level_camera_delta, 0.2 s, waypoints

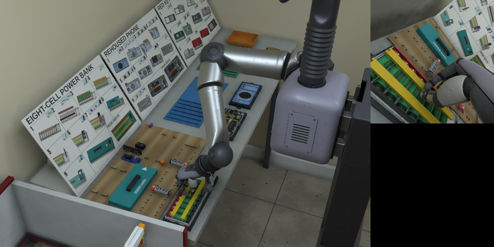R -11 1023 989, -1 100 0, -92 -1 40, 0, tips 13 31 104, 14 45 105, 5 37 63, -8 33 56. Base. Camera 1065, -1 61 79, 100 1 0

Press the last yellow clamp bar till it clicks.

R503512499500500498500t500501501i499503502m500500500r500500500 B500500500
